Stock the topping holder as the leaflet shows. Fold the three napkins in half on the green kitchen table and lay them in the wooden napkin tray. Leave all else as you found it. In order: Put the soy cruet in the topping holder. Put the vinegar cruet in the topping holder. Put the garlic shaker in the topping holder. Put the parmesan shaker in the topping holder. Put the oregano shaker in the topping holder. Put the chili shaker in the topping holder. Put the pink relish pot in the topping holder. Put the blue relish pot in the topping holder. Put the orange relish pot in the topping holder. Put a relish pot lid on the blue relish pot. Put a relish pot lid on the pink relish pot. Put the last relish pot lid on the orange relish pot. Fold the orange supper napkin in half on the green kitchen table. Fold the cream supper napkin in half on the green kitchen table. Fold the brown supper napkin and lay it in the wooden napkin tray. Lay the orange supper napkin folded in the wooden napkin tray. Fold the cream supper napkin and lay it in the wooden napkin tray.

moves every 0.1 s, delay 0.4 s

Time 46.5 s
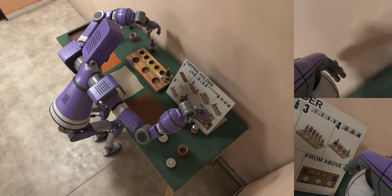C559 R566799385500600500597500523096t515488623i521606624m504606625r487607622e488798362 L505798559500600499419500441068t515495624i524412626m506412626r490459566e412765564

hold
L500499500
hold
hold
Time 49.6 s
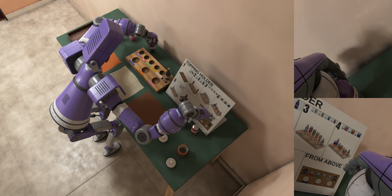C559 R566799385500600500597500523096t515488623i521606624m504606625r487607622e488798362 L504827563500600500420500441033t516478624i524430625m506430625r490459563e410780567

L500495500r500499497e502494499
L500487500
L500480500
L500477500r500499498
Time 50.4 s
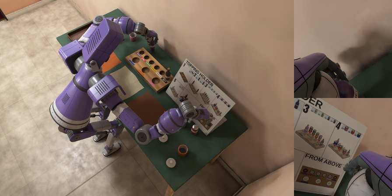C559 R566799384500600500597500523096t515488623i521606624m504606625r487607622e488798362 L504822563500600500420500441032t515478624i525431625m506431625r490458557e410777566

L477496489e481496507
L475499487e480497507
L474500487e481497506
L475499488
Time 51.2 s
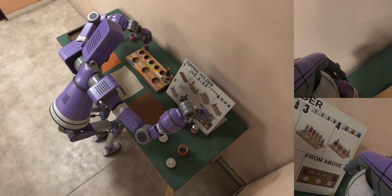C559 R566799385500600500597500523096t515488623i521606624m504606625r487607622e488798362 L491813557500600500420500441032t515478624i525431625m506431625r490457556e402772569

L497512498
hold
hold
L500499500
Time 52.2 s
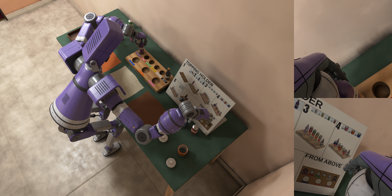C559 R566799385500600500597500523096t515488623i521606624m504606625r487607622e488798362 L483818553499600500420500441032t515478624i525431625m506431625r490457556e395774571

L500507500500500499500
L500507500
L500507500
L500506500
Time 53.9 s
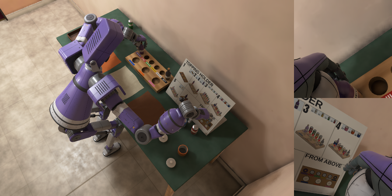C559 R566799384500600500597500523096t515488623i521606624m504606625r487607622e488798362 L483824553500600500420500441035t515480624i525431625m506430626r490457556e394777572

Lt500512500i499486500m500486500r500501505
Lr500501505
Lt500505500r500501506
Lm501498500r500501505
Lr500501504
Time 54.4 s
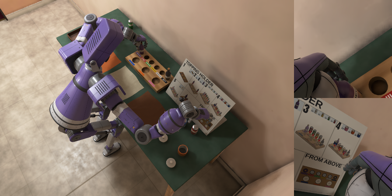C559 R566799385500600500597500523096t515488623i521606624m504606625r487607622e488798362 L483825553500600500420500441043t515484624i525425625m506425626r490458556e394777572

hold
hold
L500488500
L500475500
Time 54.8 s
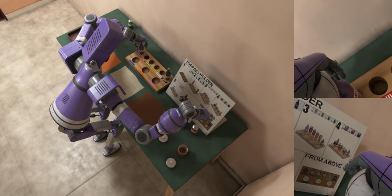C559 R566799385500600500597500523096t515488623i521606624m504606625r487607622e488798362 L483825553500600500420500441064t515493624i524414625m506414626r490460564e394777572

L500469500
L500468500
L500468500
Re500501500 L500466500e502482497
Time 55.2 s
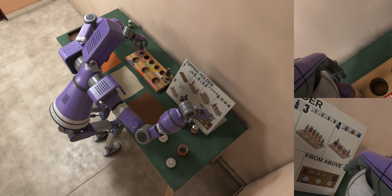C559 R566799385500600500597500523096t515488623i521606624m504606625r487607622e488798362 L483821553500600500420500441064t515493624i524414625m507414626r490460566e394776572

L497468501
L493472504500498500500
L484482510500494500500
L475492514500490500500
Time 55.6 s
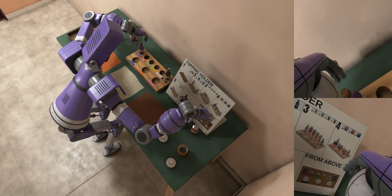C559 R566799385500600500597500523096t515488623i521606624m504606625r487607622e488798362 L483808553500600500420500441064t515493624i524414625m507414626r490460566e395771571

L467500518500487500500
L463503521500486500500
L462505522500486501500e467502502
L460505522500485501500
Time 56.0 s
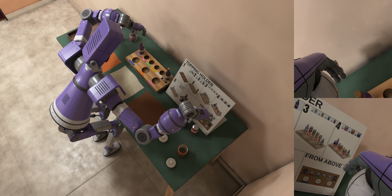C559 R566799384500600500597500523096t515488623i521606624m504606625r487607622e488798362 L476798556501600500424500435064t515493624i524414625m507414626r490460566e390766571

L461504521500486500500
L461505521500486501500
L461505522500486501500
L462505521500486500500
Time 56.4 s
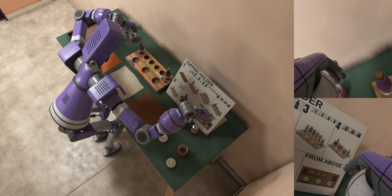C559 R566799385500600500597500523096t515488623i521606624m504606625r487607622e488798362 L463799564501600500437500422064t515493624i524414625m507414626r490460566e380767572

L463504520500487500500
L465504520500487501500
L466504520500487501500
L467505519500488501500
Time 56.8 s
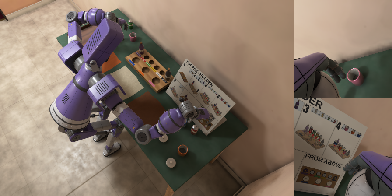C559 R566799385500600500597500523096t515488623i521606624m504606625r487607622e488798362 L444801574501600500457500410064t515493624i524414625m507414626r490460566e362771571

L470506516500489500500
L474508514500489500500
L481513511500492500500
L489520507
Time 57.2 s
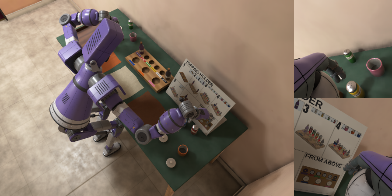C559 R566799385500600500597500523096t515488623i521606624m504606625r487607622e488798362 L431803582500600500472500404064t515493624i524414625m507414626r490460566e353773569

L495526503500499501500
L498527501
L500517500
hold
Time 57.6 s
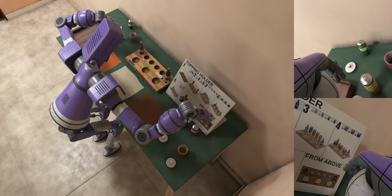C559 R566799384500600500597500523096t515488623i521606624m504606625r487607622e488798362 L421807587501600500485500401064t515493624i524414625m507414626r490460566e344776565

hold
L500500500
L500502500
L500508500
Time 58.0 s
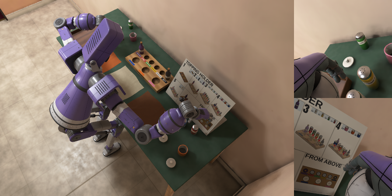C559 R566799385500600500597500523096t515488623i521606624m504606625r487607622e488798362 L421816587500600500486500401064t515493624i524414625m507414626r490460566e342778564

L500516500
L500522500
L500524500500500499500
L500522500
L500519500
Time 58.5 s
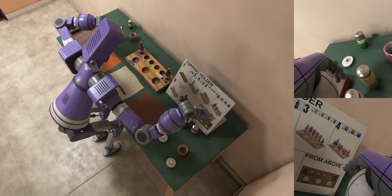C559 R566799384500600500597500523096t515488623i521606624m504606625r487607622e488798362 L421819587500600500486500401064t515493624i524414625m507414626r490460566e342779564

L500512500
L500504500
hold
hold
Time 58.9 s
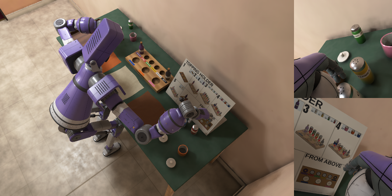C559 R566799385500600500597500523096t515488623i521606624m504606625r487607622e488798362 L421829587500600500486500401064t515493624i524414625m507414626r490460566e341780564

Lt500494500i500505500m500506500
Lt500489500i500511500m500511500
Lt500488500i500512500m500512500
Lt500489500i500512500m500513500
Lt500490500i500505500m500506500
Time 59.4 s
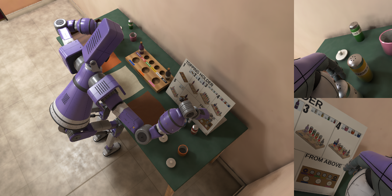C559 R566799385500600500597500523096t515488623i521606624m504606625r487607622e488798362 L421830587500600500486500401064t515493624i524414625m507414626r490460566e341780564

Lt500498500i500505500m500501499
Lt501498499i500502499m500503498
Lt501490497i499506498m499508497r500499498
Lt502483496i499508498m499510497r500500497
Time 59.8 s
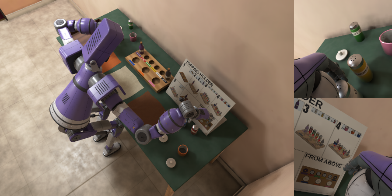C559 R566799385500600500597500523096t515488623i521606624m504606625r487607622e488798362 L421830587501600500486500401036t515480625i524428626m507428626r490460566e341780564

Lt501486497i499506499m500507498r500500497
Lt501486497i499507499m500508498r500500497
Lr500500497
Lr500500497
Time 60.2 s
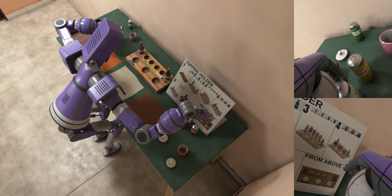C559 R566799385500600500597500523096t515488623i521606624m504606625r487607622e488798362 L421830587501600500486500401034t515479624i524430625m506430625r490459565e341780564

hold
Lt500486497r500499497
L500493500
L500482500
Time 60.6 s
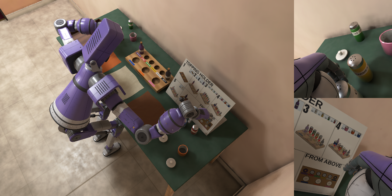C559 R566799385500600500597500523096t515488623i521606624m504606625r487607622e488798362 L421830587501600500486500401033t515479624i524431625m506430625r490460560e341780564

L500473500r500499498
L500470499
L502473497500501500500t501484497m500509498r500499499
L506478493500502500500t501482496i499508498m500510497r499499500
L510486487500504501500t501479495i499510498m500511497
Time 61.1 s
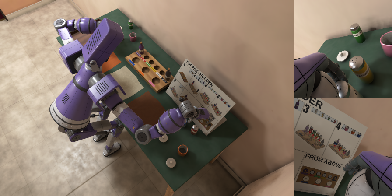C559 R566799385500600500597500523096t515488623i521606624m504606625r487607622e488798362 L421826587501600500486500401033t515479624i524431625m506430625r490459557e341780564

L516492481500507501500r500499500
L519497476500508500500
L520499473500508500500
L521500472500508500500
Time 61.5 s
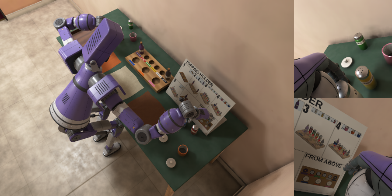C559 R566799385500600500597500523096t515488623i521606624m504606625r487607622e488798362 L422815586501600500484500401033t515479624i524431625m506430626r490457556e342778564

L523500472500509500500e524496509
L523500471500509500500e526494508
L523499470500510500500
L524500468500510500500
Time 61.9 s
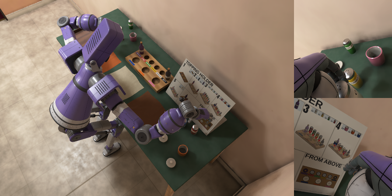C559 R566799385500600500597500523096t515488623i521606624m504606625r487607622e488798362 L429813576500600500474500403033t514478624i524431625m506430626r490457556e349777567

L525500468499510500500
L525500468499510500500
L526500466500511500500e538494503
L526500466500511500500e540493500
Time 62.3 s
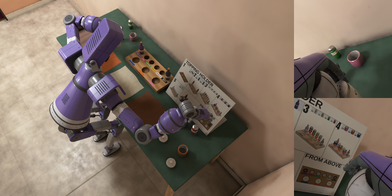C559 R566799385500600500597500523096t515488623i521606624m504606625r487607622e488798362 L440813562500600501459501409033t514478624i524431625m506430626r490457556e364776572

L526499466500510500500e540494499
L526499467500510500500e540497497
L528500466500510499500e542498494
L529500467499510499500e541498491
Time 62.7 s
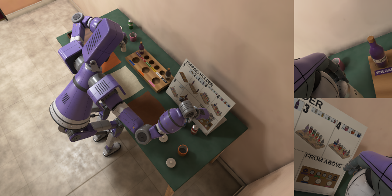C559 R566799385500600500597500523096t515488623i521606624m504606625r487607622e488798362 L449814550500600500448500415033t514478624i524431625m506430626r490457556e375774573

L530500469499508500500e540496489
L530500470500507500500
L531501470500506500500
L531500471500506499500
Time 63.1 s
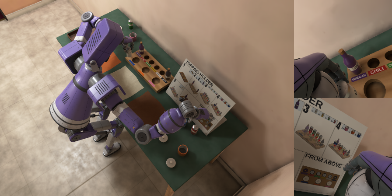C559 R566799385500600500597500523096t515488623i521606624m504606625r487607622e488798362 L461813536500600501436501424033t514478624i524431625m506430626r490457556e393773572

L530500472499506499500
L529500472499506500500e531498482
L529500472500506500500e529495481
L528499473500506499500
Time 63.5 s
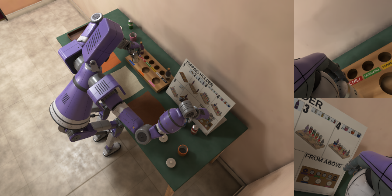C559 R566799384500600500597500523096t515488623i521606624m504606625r487607622e488798362 L473814523500600500428500431033t514478624i524431625m506430626r490457556e411772566

L527499474500506499500
L527501477500506499500t503480495m500511496
L528501480500505500500
L528501487500503500500
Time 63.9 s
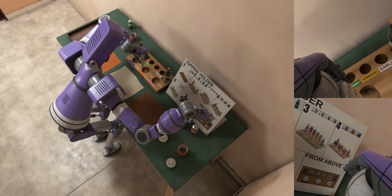C559 R566799385500600500597500523096t515488623i521606624m504606625r487607622e488798362 L488814509500600500421500438033t514478624i524431625m506430626r490457556e427771556

L529500494
L530501500e511498487
L531501502
L530502503
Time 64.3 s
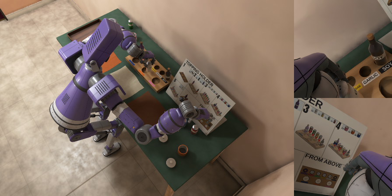C559 R566799385500600500597500523096t515488623i521606624m504606625r487607622e488798362 L499814500499600500417500445033t515479624i524431625m506431626r490457556e436771547

L527504503
L522508503
L516513501
L509513501
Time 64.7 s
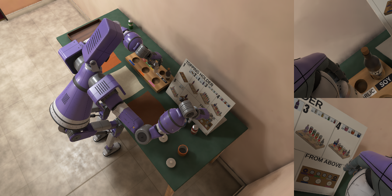C559 R566799385500600500597500523096t515488623i521606624m504606625r487607622e488798362 L511814500500600500417500445033t515479624i524431625m507431626r490457556e440771543

L503508500
hold
hold
hold
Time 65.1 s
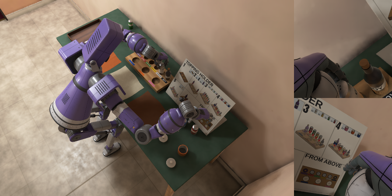C559 R566799385500600500597500523096t515488623i521606624m504606625r487607622e488798362 L520818501500600500417500445033t515479624i524431625m507431626r490457556e443774538

L500502502
L500504502499500500500
L500506502t501479495
L500506500
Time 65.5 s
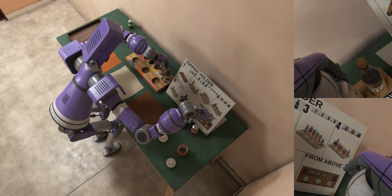C559 R566799385500600500597500523096t515488623i521606624m504606625r487607622e488798362 L521820501500600500417500445033t515479624i524431625m507431626r490457556e444775538

L500507500
L500507500
L500507500
L500506500
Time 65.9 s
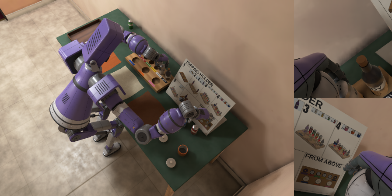C559 R566799385500600500597500523096t515488623i521606624m504606625r487607622e488798362 L521822501500600499417500445033t515479624i524431625m507431626r490457556e443776539

L500506500
L500505500
L500503500
hold
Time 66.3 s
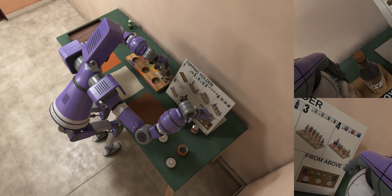C559 R566799385500600500597500523096t515488623i521606624m504606625r487607622e488798362 L521825501500600499416500445033t515478624i524431625m507431626r490457556e443778539

Le499497501
hold
hold
Lt500484497i499507498m500508498
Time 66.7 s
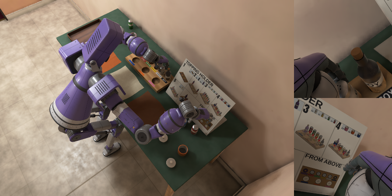C559 R566799385500600500597500523096t515488623i521606624m504606625r487607622e488798362 L521827501500600499417500445033t515479624i524431625m507431626r490457556e443779539

L500501500t500495499i500502499m500503499
Lt500501500i500499500m500499500
Li500499500m500499500
Lt500501500i500498500m500498500
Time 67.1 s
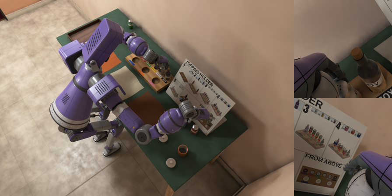C559 R566799385500600500597500523096t515488623i521606624m504606625r487607622e488798362 L521827501500600499416500445033t515479624i524431625m507430626r490457556e443778539

Lt500502500i500497500m500497500
L500500500t500505500i500493500m500493500r500501501
Lt500510500i500488500m500489500r500502505
Lt500511500i500487500m500487500r500501505
Lt500507500r500501505
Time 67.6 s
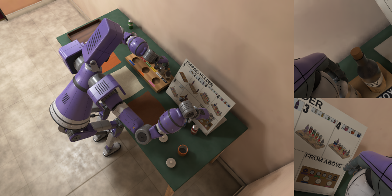C559 R566799385500600500597500523096t515488623i521606624m504606625r487607622e488798362 L521827501500600499417500445038t515481624i524429625m507428626r490457556e443778539

Lr500501505
Lr500501504
Lr500501503
Li499500500
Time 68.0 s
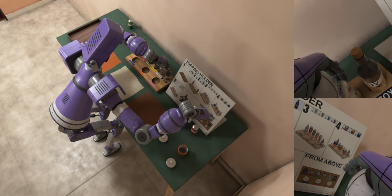C559 R566799385500600500597500523096t515488623i521606624m504606625r487607622e488798362 L521827501500600499417500445057t515490624i524418625m507417626r490458560e443778539

hold
hold
L500487500
L500474500
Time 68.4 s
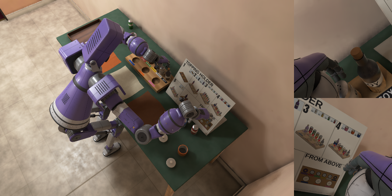C559 R566799385500600500597500523096t515488623i521606624m504606625r487607622e488798362 L521827501500600499417500445065t515493624i524414625m507413626r490460566e443778539

L500467500
L500468500e498480499
L500468500
L499467501
L496471503
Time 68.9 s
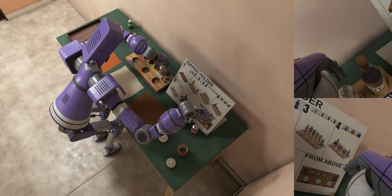C559 R566799385500600500597500523096t515488623i521606624m504606625r487607622e488798362 L521818501500600499417500445065t515493624i523414625m507413626r490460566e443774538

L492475508
L485484515500498500500
L479492521500497500500
L474496525500497500500e479498526
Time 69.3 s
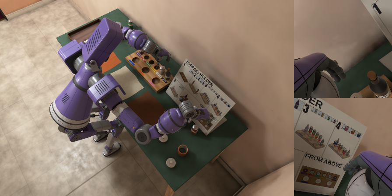C559 R566799384500600500597500523096t515488623i521606624m504606625r487607622e488798362 L521806501500600499416500445065t515493624i523414625m507413626r490460566e443768538

L472498527500497500500e476498526
L471499529500497500500e473498526
L470499529500497500500
L469500530500496501500
